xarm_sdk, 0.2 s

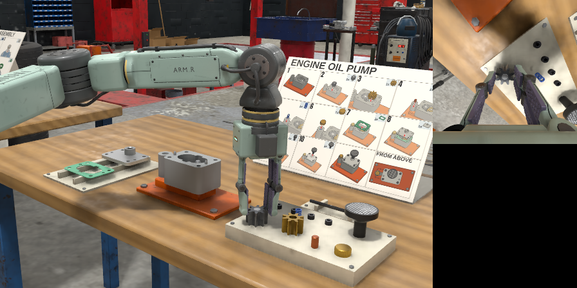R 758 29 65, 0 -1 -100, 98 -20 0, 36. Base. Camera 334 -716 420, 40 87 -28, 91 -41 1
arm.set_servo_cartesian([758.0, 29.4, 65.4, -179.9, 0.4, 78.4])
arm.set_gripper_position(256)
base.move(0.0, 0.0, 0.0)

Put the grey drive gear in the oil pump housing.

arm.set_servo_cartesian([758.0, 29.4, 70.9, -179.9, 0.4, 78.3])
arm.set_gripper_position(191)
